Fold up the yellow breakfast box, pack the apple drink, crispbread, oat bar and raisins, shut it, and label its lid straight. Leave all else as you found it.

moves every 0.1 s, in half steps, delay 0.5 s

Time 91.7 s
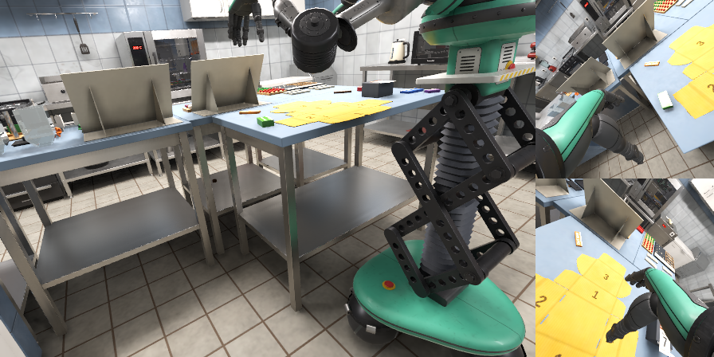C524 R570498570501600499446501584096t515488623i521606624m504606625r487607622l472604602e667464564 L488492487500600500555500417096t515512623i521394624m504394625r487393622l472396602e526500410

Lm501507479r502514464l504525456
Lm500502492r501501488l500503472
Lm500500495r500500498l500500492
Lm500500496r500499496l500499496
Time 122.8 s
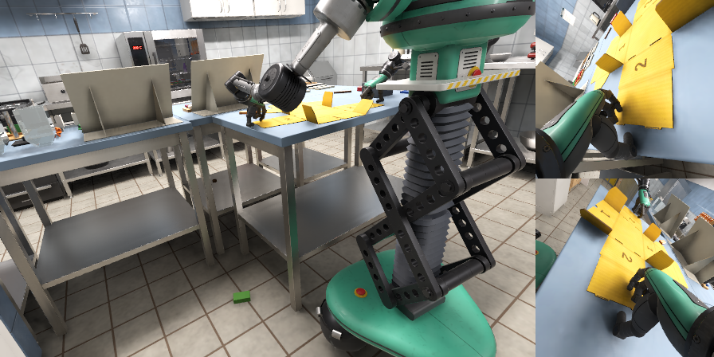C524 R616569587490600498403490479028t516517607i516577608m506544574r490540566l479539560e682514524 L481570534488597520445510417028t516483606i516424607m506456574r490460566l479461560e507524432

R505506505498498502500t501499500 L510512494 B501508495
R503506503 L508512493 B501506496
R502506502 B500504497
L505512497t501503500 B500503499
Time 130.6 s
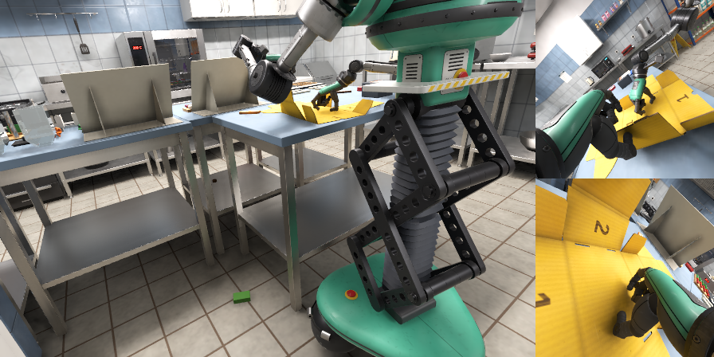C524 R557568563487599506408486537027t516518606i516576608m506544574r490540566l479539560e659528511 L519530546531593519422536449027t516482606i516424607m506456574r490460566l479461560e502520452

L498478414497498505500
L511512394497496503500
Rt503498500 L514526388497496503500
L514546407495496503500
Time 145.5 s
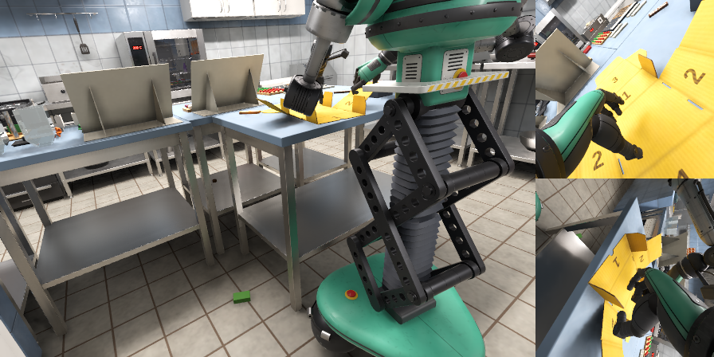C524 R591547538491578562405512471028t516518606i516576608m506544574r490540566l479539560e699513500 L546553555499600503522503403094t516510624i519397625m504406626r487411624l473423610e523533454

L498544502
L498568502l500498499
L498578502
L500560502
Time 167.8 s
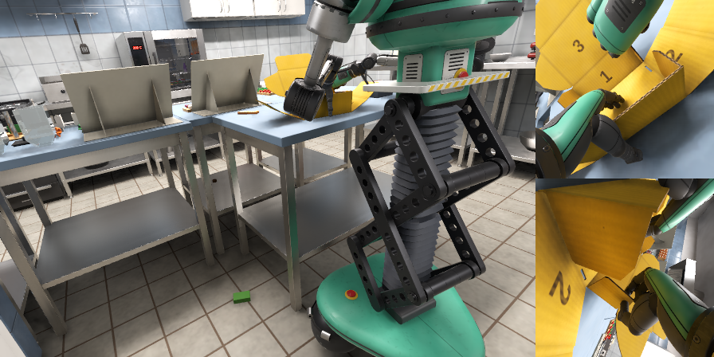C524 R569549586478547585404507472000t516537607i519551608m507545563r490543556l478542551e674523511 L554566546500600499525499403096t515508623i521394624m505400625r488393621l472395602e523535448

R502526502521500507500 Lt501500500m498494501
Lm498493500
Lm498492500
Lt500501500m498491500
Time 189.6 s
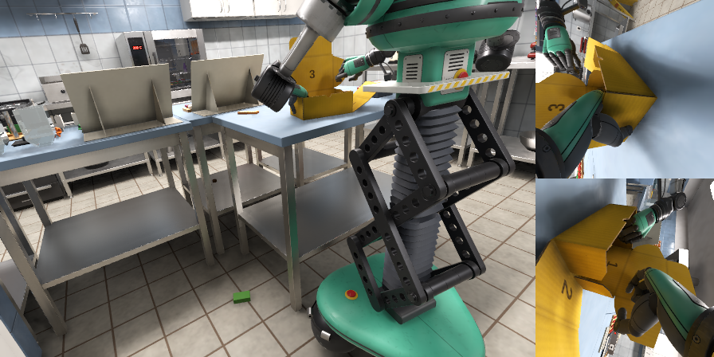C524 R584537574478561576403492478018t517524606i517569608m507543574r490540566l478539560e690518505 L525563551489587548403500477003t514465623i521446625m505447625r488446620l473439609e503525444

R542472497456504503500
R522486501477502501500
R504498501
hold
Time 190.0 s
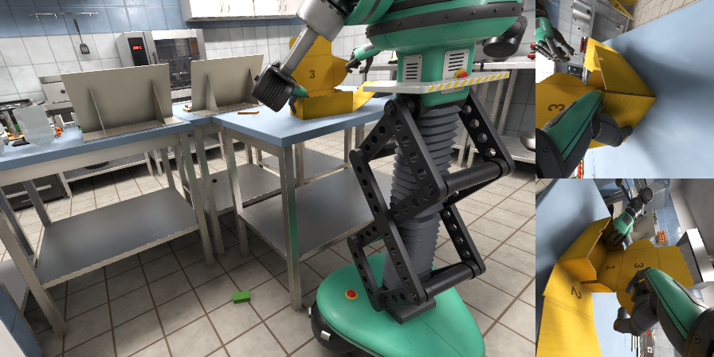C524 R595530571479584550402483487017t517524606i517569608m507543574r490540566l478539560e697507508 L525563551489587548403500477003t514465623i521446625m505447625r488446620l473439609e503525444

hold
hold
hold
Rt501498504i500504505m499500504r500500501
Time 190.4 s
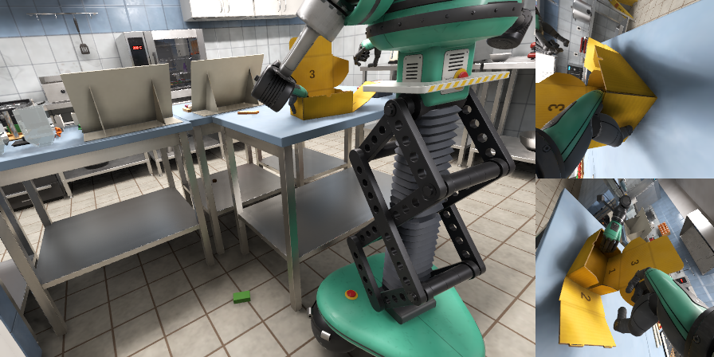C524 R600526570478592533402479493017t517524606i517569608m507543574r490540566l478539560e699504509 L525563551489587548403500477003t514465623i521446625m505447625r488446620l473439609e503525444

Rt501489513i500515514m499503520r500498511l501499504
Rt500476517i501528516m498524542r498513541l501501526
Rt498470512i503530509m498555544r497546553l497524546
Rt499477504i505518502m499552528r497564539l492559538
Rt498489499i503507499m500537507r499552513l492561514
Rt499495499m500516500r501521500l497536497
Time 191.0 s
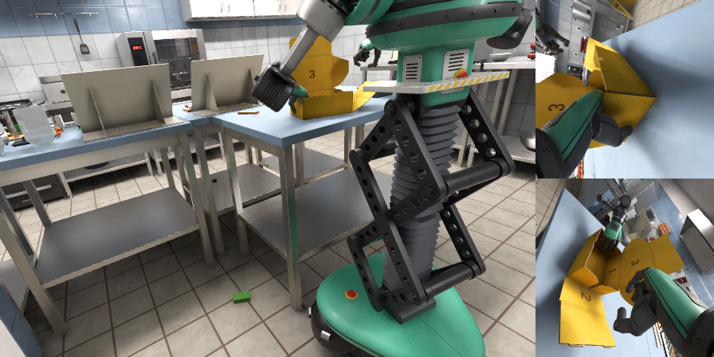C524 R600526570478592533402479493024t518521612i516576615m506543581r490539569l479538561e699504509 L525563551489587548403500477003t514465623i521446625m505447625r488446620l473439609e503525444

Rr501509498l500512495
R505504503496500499500t499505501i500498501m500497500r500500499l501492504
R540516513485492503500t500511501i500492501m500489499r500494499l500496502e509500488
R581528522474486505500t500515501i500489501m500489500r500489500l500496502e514498483
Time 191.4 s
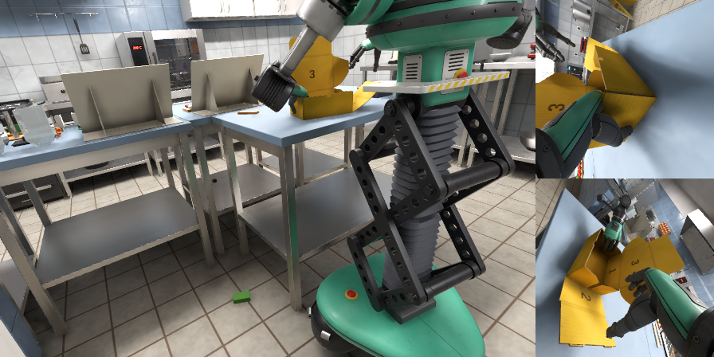C524 R600526570478592533402479493096t516490624i521605624m504599626r487598623l472589608e699504509 L525563551489587548403500477003t514465623i521446625m505447625r488446620l473439609e503525444

R606536529468482507500t500511500i500488500m500489500r500488500l500497501e512500484
R608540530467480509500t500504500i500495500m500495500r500495500l500497501e501504496
R604544531467480511500t500502500i500495500m500496500r500495500
R592554528469480512500t500504500i500498500m500499500
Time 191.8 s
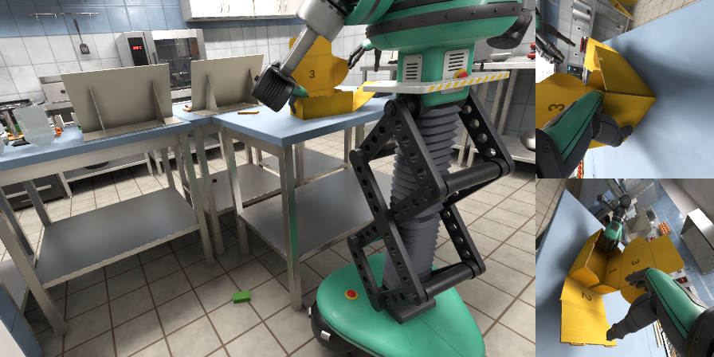C524 R603527570477593529403479492092t515495624i521602625m504600625r488601622l472595607e700504509 L525563551489587548403501477003t514465623i521446625m505447625r488446620l473439609e503525444

R555576518476486515500t500512500i500495501m500498500r500498500
R512592509484492517500t500501500i500499500m500499500
R478568499t500496500
R462522494
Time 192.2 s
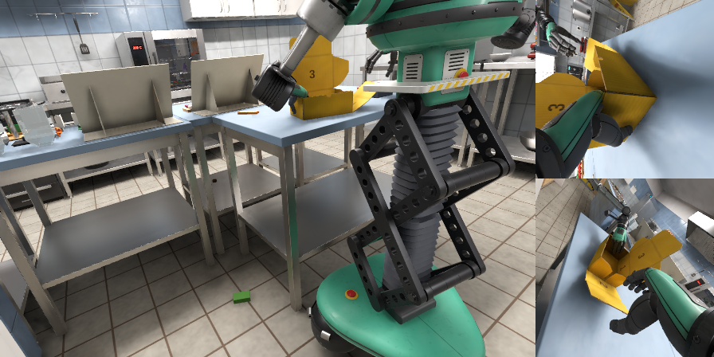C524 R624535575468595506406470485071t515504625i521591625m504590625r488591622l473588609e700504507 L525563551489587548403500477003t514465623i521446625m505447625r488446620l473439609e503525444

R449476489
R436458484501500494500
R430446483502500490500
R428446482502500490500m500503500
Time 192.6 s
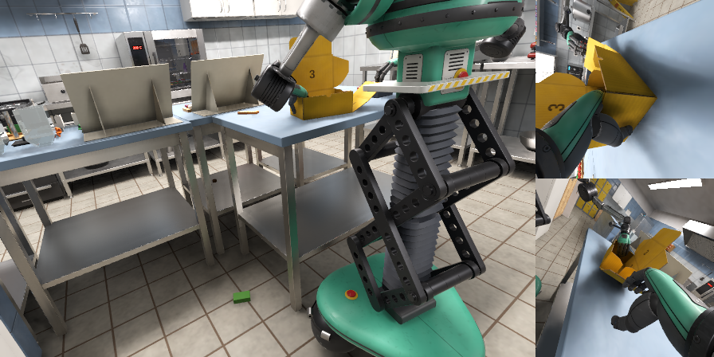C524 R629550576459591492411458483065t515508625i521588626m504588625r488589622l473588609e693511509 L525563551489587548403500477003t514465623i521447625m505447625r488446620l473439609e503525444

R428456484502500492500e489490520
R425470486500500492500
R427478486500500490500
R425480486502502492500
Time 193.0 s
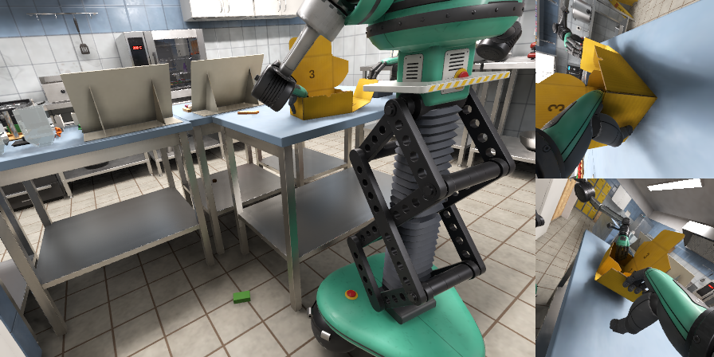C524 R618543574461592493410460483068t515505625i521589625m504587625r488589622l473588609e692511510 L525563551489587548403500477003t514465624i521446625m505447625r488446620l473439609e503525444

R429488486502502492500
R432500485502500492500m499500501
R433506487502500490500
R431508487502500490500
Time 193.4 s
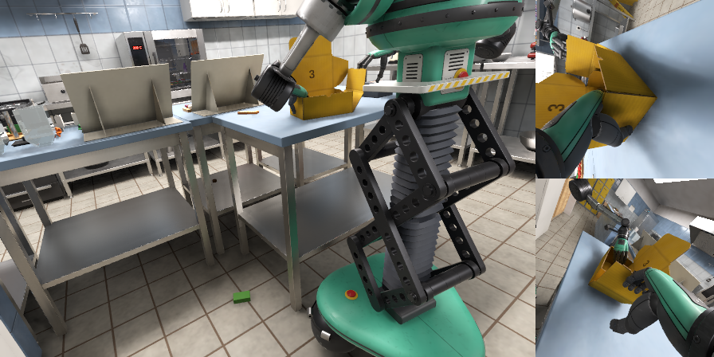C524 R604536571467594493408466482069t515505625i521589625m504589625r488589622l473588609e689510514 L525563551489587548403500477003t514465624i521446625m505447625r488446620l473439609e503525444

R427518486503500484500
R425530486504500480500
R435538490505500479500i500501500m501499499
R448538493505502479500
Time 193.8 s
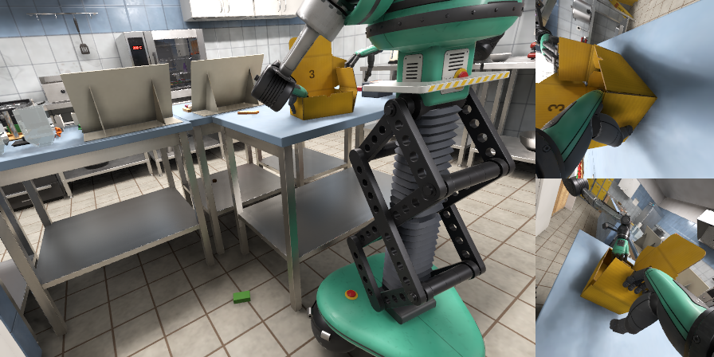C524 R591535568472596494406472482069t515505625i521589625m504589626r488589622l473588609e682511518 L525563551489587548403500477003t514465624i521446625m505447625r488446620l473439609e503525444

R464538496504502480500i501503500
R476538497503500484500m500501500
R488538499503500486500i500501500
R494534501503500486500i500499500
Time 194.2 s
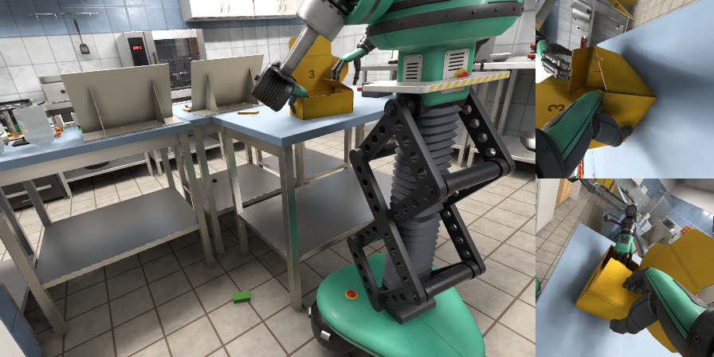C524 R577539565484599497403484481067t515505625i521587625m504588626r488589622l473588609e671512523 L525563551489587548403500477003t514465624i521446625m505447625r488446620l473439609e503525444

R498522502m500502501
R500510502501500496500
hold
Lt504468484r500502499
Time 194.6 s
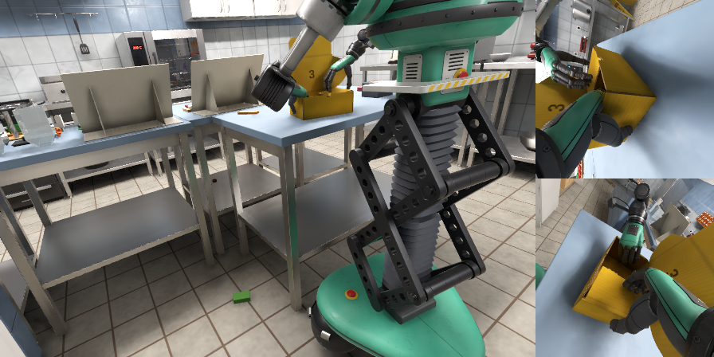C524 R573547564496600499402496481068t515505625i521589625m504588625r488589622l473588609e665513525 L525563551489587548403500477003t514465624i521446625m505447625r488446620l473439609e503525444

Rm500499500
R495500503500496498500t500504500i500495500m500495500r500495500l500497500
R491502504501486494500l500497500
R489504506502484490500i500495500m500495500r500495500l499499499
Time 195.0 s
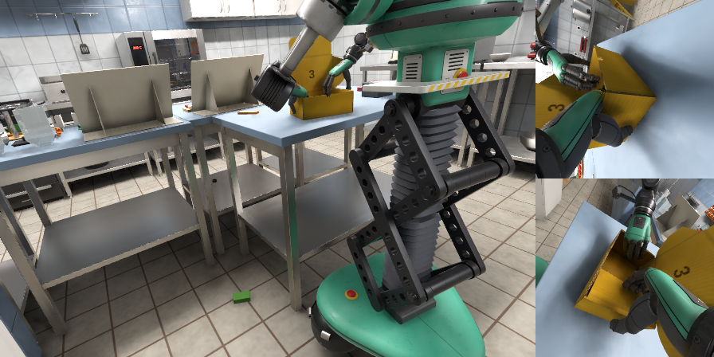C524 R573550564500600500402500481069t515505625i521588625m504590626r488589622l473589609e664513525 L525563551489587548403500477004t514465624i521446625m505447625r488446620l473439609e503525444

R495508505503490488500t500503500i500495500m500495500r500495500l499502499
R501510504t500499500i500495500m500495500r500495500l499503498
R505514505501500496500i500495500m500495500r500495500l499504498
R505516503i500495500m500495500r500495500l499508498
R505518503i500498500m500498500r500495500
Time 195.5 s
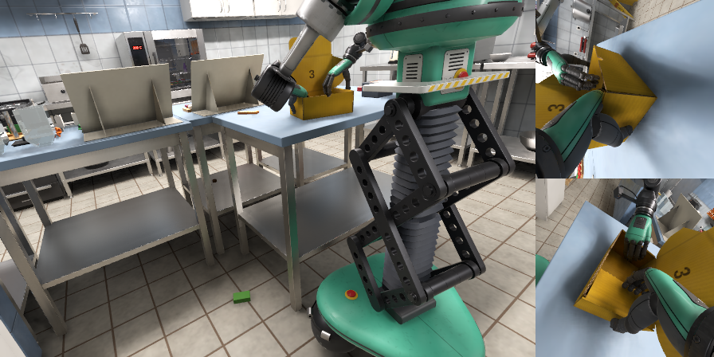C524 R572550565502600501403502476061t515508625i521584625m504586625r488585622l474583611e661512527 L525563551489587548403500477003t514465623i521446625m505447625r488446620l473439609e503525444

R505516503t500507499i500497499r500497500
R505516503m500499499
R503514503t500508500i500495500m500497500r500498500
R503514503t500506500i499494500m500496500r500496500
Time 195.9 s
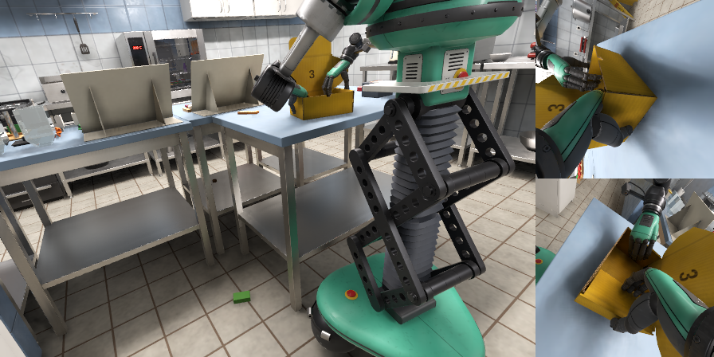C524 R572552565507600502404507473058t515508625i521579626m504582626r488579622l473583611e660511527 L525563551489587548403500477003t514465623i521446625m505447625r488446620l473439609e503525444

R503512503t500505500m500496500
R505510503t500505500i500494500m500496500r500496500
R503508503t500505500m500496500r500496500
R503510503t500505500i500495500r500496500
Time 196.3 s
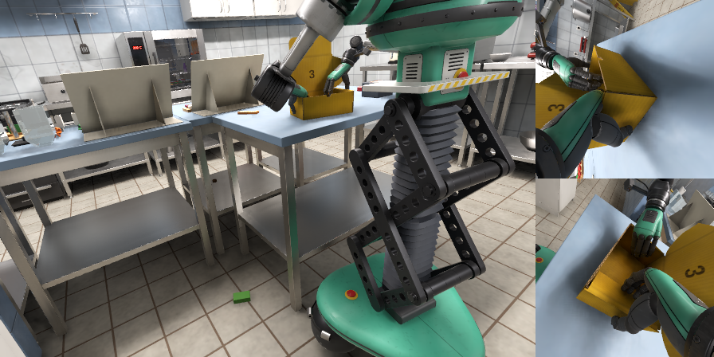C524 R573555565507600502404507473050t515514624i521577625m504579625r488575622l472590609e660512527 L525563551489587548403500477003t514465623i521446625m505447625r488446620l473439609e503525444

R503510503t500505499i500494499m500496499r500495500
R503510503t500506499i500494499m500496499r500499500
R502508502t500507499i500495499m500496499r500498500
R502508502t500507499i500495499m500497500r500498499
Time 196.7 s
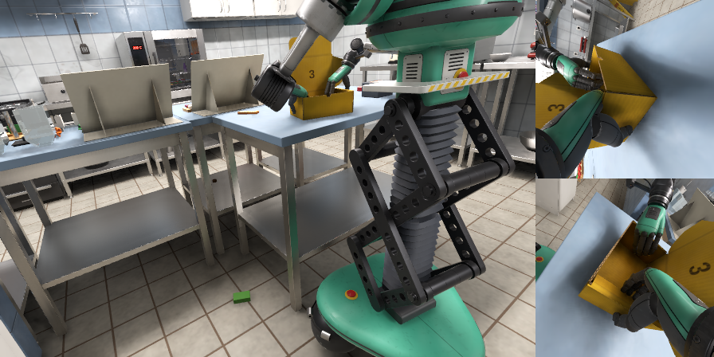C524 R574556566507600502404507473039t515519624i521572625m504574625r488570622l472590609e661513526 L525563551489587548403500477003t514465623i521446625m505447625r488446620l473439609e503525444

R500508502t500508499i500494499m500497500
R500508502t500509498m500497500 Lt503468484m500510495r500501500
R500508502500500498500t501510498i499494499m500497500
R500508502501500494500t501511498i499494499m500497500
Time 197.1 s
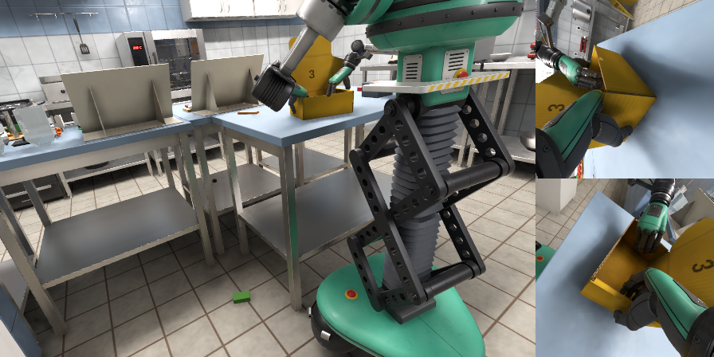C524 R575558566507600502404507473030t515523624i521567625m504569624r488567622l472590609e661513526 L525563551489587548403500477003t514465623i521446625m505447625r488446620l473439609e503525444

R500510502502500490500t501512497i499492498m500497499
R500512502502500490500t501513497i500491498m500496499
R502514502502500492500t501515496i500491498
R503516503t501516496i500491498r500499500l500499500
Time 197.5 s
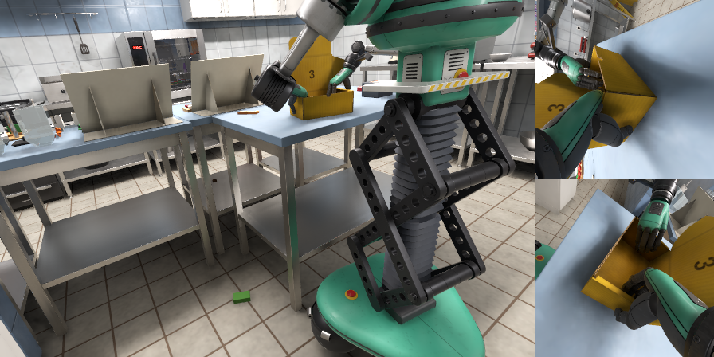C524 R575559566507600502404507473023t515526623i521564624m504566624r488565621l472590609e661513526 L525563551489587548403500477003t514465623i521446625m504447625r488446620l473439609e503525444

R505518503498500500500t501517495i499490498m500496499
R507520504496500509500t501518495
R511520505494500517500t501519494i499489497r500499500l500498500
R513522507493500523500t502520494i500488497m500495499
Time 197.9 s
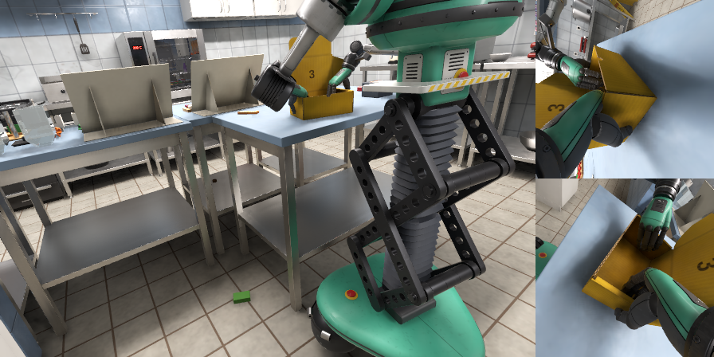C524 R575559566512599504404512474022t515527624i521563625m504565624r488565621l472590609e660512526 L525563551489587548403500477003t514465623i521446625m504447625r488446621l473439609e503525444

R513524507493498523500t502520494i500487496r500498500l500498501
R513522507493496523500t502520494m500494498l500498500
R513522507491494521500t502521493i499485495r500497499l500499500
R511522506491492521500
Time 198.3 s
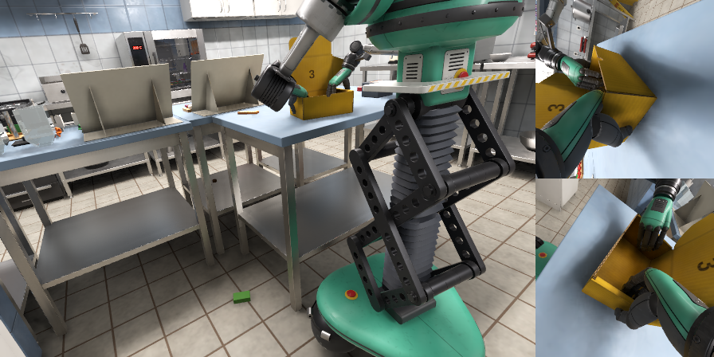C524 R576559566507600502404507473022t515527623i521563625m504564624r488564621l472589609e662514525 L525563551489587548403500477003t514465623i521446625m504447625r488446621l473439609e503525444

R509520504492490517500t502521493i499483494m500492497r500496499l500499500
R505520503496488509500
R502518502501488494500t502521493i499481494m500491497
R496518499507488477500t501520493i499480494m500491497r500496499l500499500
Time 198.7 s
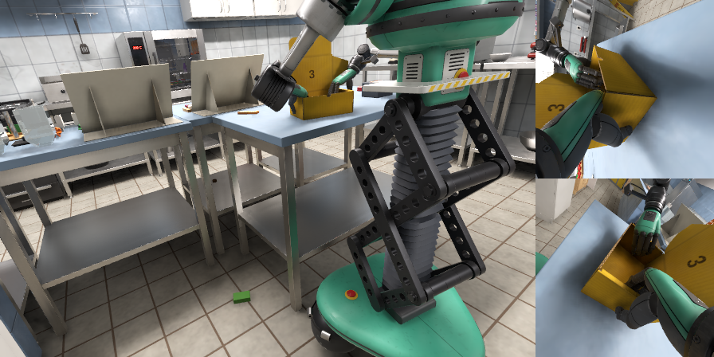C524 R576559567490599498405490472020t516530622i522565626m504566625r488565622l472585610e665516522 L525563551489587548403500477003t514465623i521446625m504447625r488446621l473439609e503525444

R496518499508490473500
R498518500506494481500t500522491i499479493r500496499
Rt500524489l500499500
Rt501525489m501493497r500497499
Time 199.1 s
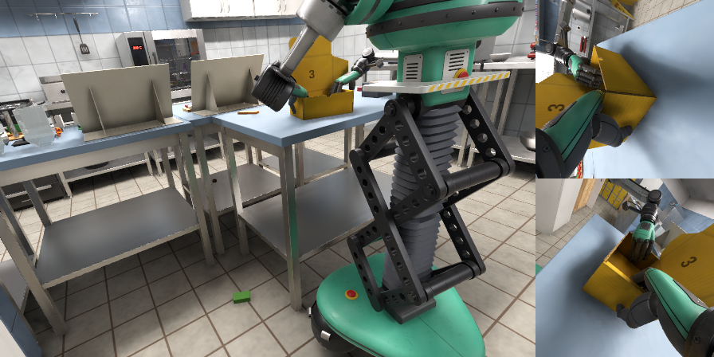C524 R577560567480598493408479466016t517534621i521566626m504565625r488565622l472584609e664517522 L525563551489587548403500477003t514465623i521446625m504447625r488446621l473439609e503525444

hold
hold
hold
R500520500502508490500
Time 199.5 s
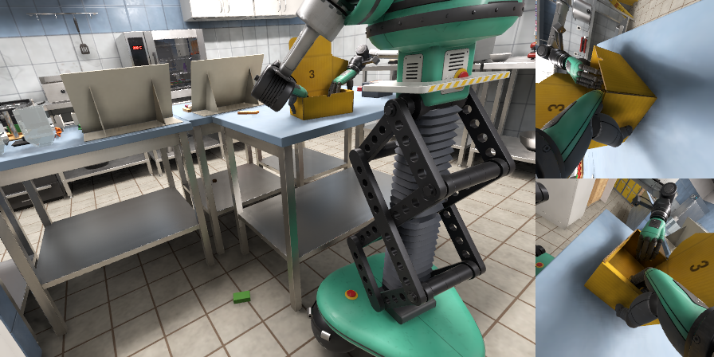C524 R577560567493600498409492460016t518533622i521565625m504563624r487562621l472583610e662514525 L525563551489587548403500477003t514465623i521446625m504447625r488446621l473439609e503525444

R498520498504516482500
R498522498507520479500
R498522500506518481500
R502522500501512494500e511500498
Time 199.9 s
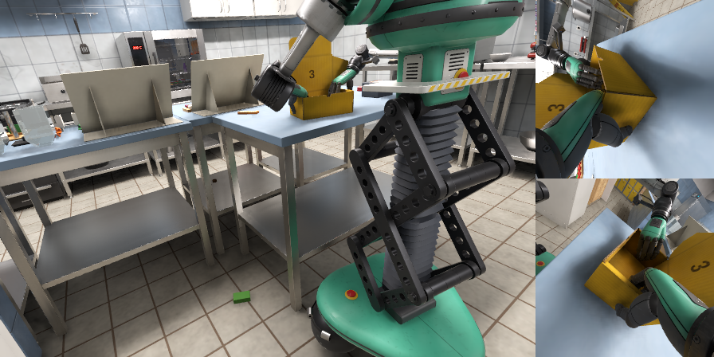C524 R577560567493600498409492460015t518534622i522564625m505563624r487561621l472583610e662514525 L525563551489587548403500477003t514465623i521446625m504447625r488446621l473439609e503525444

R505522503496506509500
R509520504491500521500
R509520504491496525500
R507518504491494525500
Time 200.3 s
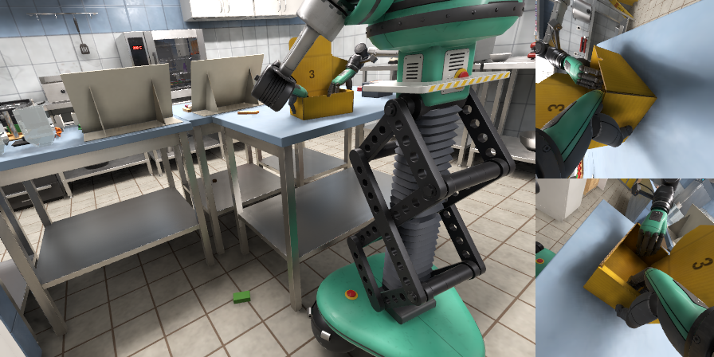C524 R577560567501600501405502469015t517532622i522562625m505562624r487561621l472583610e662514525 L525563551489587548403500477003t514465623i521446625m504447625r488446621l473439609e503525444

R505518503491490521500
R502518502493488513500
R498516500497488503500t502521491l500499500
R494516499505488487500
